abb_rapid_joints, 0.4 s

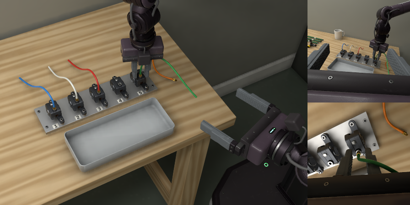R joints 60 62 -82 91 -71 -14 44, 448 -352 68, 0 -1 -100, -94 33 0, 24. L joints 6 35 -12 117 -51 12 -141, 468 24 333, 31 -95 -7, -95 -31 -2, 110. Torso joints 871. Camera 922 453 1084, -35 -53 -78, -87 49 5
T_ROB_R: MoveAbsJ [60.0,62.4,-81.9,90.5,-70.9,-14.1,44.1], vmax, fine, tool0;
T_ROB_R: g_MoveTo 23.9;
T_ROB_L: MoveAbsJ [6.4,35.1,-11.5,116.7,-50.6,11.6,-140.8], vmax, fine, tool0;
T_ROB_L: g_MoveTo 110.0;
Set_torso [871.5];

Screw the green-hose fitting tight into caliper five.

T_ROB_R: MoveAbsJ [64.8,62.7,-88.5,90.9,-68.7,-11.8,-5.8], vmax, fine, tool0;
